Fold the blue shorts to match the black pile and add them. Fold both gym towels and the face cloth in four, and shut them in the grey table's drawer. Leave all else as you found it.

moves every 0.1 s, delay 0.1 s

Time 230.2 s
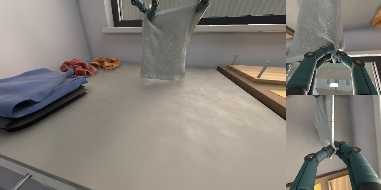C531 R546475355471589536529472592000t500494646i512504647m488504648e599428268 L506476364533564569412495547000t500509645i512494646m488492646e412443311 E514532

R502522490504501499500 L498522492e499510501
R500519483503501499500 L497519485501500501500e498508500
R500517480503501499500 L497518482501500502500e497506500
R500516479502501499500 L497517481501501502500e499506500
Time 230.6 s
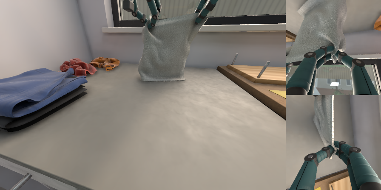C531 R546483350474587542529466589000t500494646i512504647m488504648e604429265 L506484360533562571412494547000t500509645i512494646m488492646e412446312 E514532

R500516478502501499500 L497515480500501502500e499506500
R500515478502500499500 L497515480500501502500e499506500
R500516478502500499500 L497517480500501502500e500513501
R500516479503501499500 L498517481e500519501
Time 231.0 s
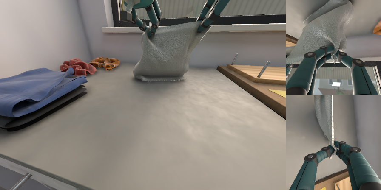C531 R545489342476586545530462588000t500494646i512504647m488504648e609429260 L506490351534562570413492549000t500509645i512494646m488492646e411449312 E514532

R499519480503501498500 L497519481500501502500e500524501
R499518481503500498500 L497518482e500525500
R499521480502500499500 L497520482500501502500e500528500
R499517480503501499500 L497517483e500527499
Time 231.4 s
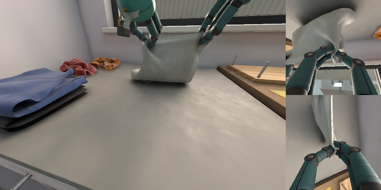C531 R545497334479584549529457586000t500494646i512504647m488504648e612429257 L505498343534563570414491550000t500509645i512494646m488492646e411458312 E514532

R499520479503501498500 L497520482500501502500e500529498
R499519480504501498500 L497518483501501501500e500529497
R499519480504501499500 L497518483501501501500e500530495
R499520480504501499500 L497520483e500531494
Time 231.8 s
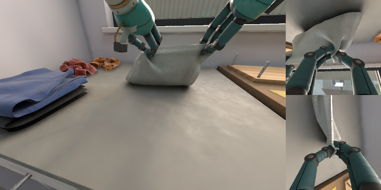C531 R544504326482582555529452582000t500494646i512504647m488504648e614431255 L505505335535562570415490552000t500509645i512494646m488492646e411470311 E514532

R499518481504501499500 L498518483501501501500e501530492
R499518482503501499500 L497518485500502502500e500529492
R498515484503500499500 L497515487
R499512488502500499500 L497512491
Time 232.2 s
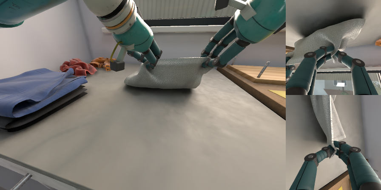C531 R544511319484579560530446579000t500494646i512504647m488504648e616436255 L504513328536563569416489554000t500509645i512494646m488492646e411483308 E514532

R499508491502500499500 L498508493501500501500
hold
R500503497 L499503499
hold
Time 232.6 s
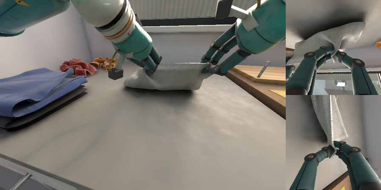C531 R543513316486577562529444577000t500494646i512504647m488504648e617440256 L504515326536562570416488554000t500509645i512494646m488492646e411486307 E514532

hold
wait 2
R500503496500500500500 L498503499
R499505493501501499500 L497505496
R498508490502501498500 L497507493
